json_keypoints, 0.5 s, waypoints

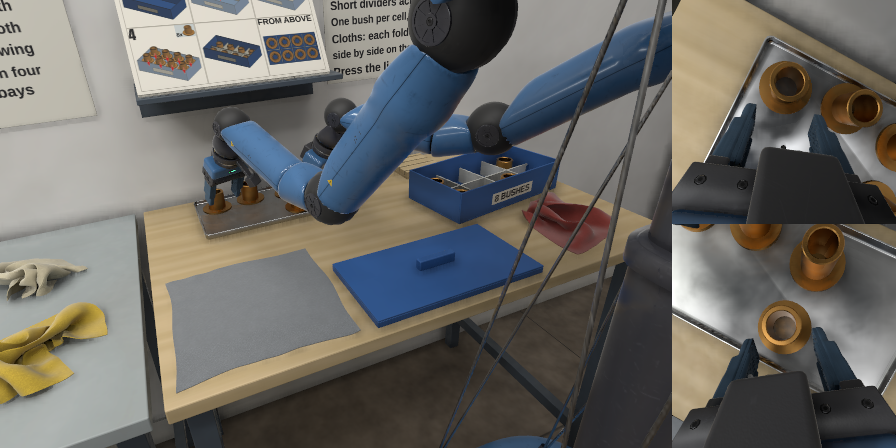R 622 266 58, 38 32 -87, 65 -76 0, 62. L 682 465 60, 47 17 -87, 35 -94 0, 60. Base. Camera -380 523 500, 84 -28 -47, -34 -94 -5
{"right": {"points": [576.8, 228.1, 162.1, 595.4, 297.5, 57.7, 648.7, 235.5, 57.9]}, "left": {"points": [625.9, 444.4, 164.2, 696.1, 427.5, 60.3, 668.0, 502.8, 60.1]}, "base": [0.0, 0.0, 0.000]}

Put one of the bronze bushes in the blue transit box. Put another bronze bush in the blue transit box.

{"right": {"points": [599.7, 247.5, 149.5, 618.3, 316.9, 45.1, 671.6, 254.9, 45.4]}, "left": {"points": [676.1, 463.9, 150.8, 746.2, 447.5, 46.9, 718.5, 521.9, 46.8]}}
